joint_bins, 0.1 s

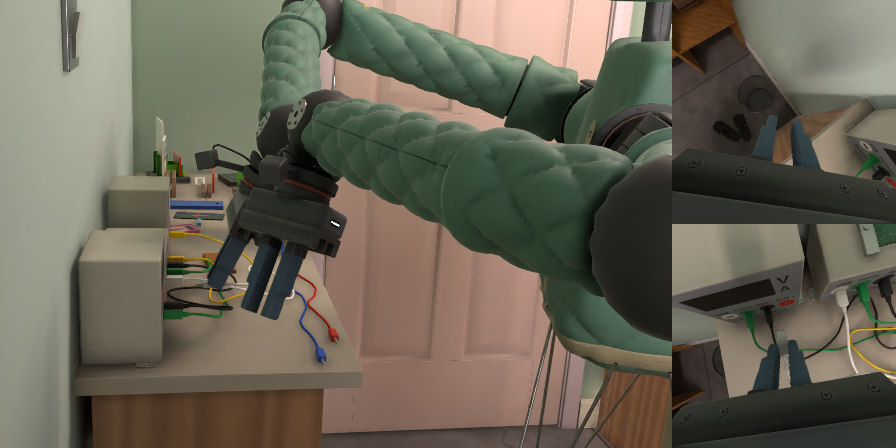R joints 108 5 -104 110 -105 72 -88, 633 254 81, 42 12 -90, 29 -96 0, 13. L joints 123 79 -117 141 -108 101 -64, 533 442 120, 25 39 -89, 85 -52 1, 20. Torso joints 467. Camera 356 1297 448, 11 -96 -26, -99 -13 5

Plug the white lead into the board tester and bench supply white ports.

127 122 129 123 129 129 129 1 128 135 130 128 127 133 127 46 128
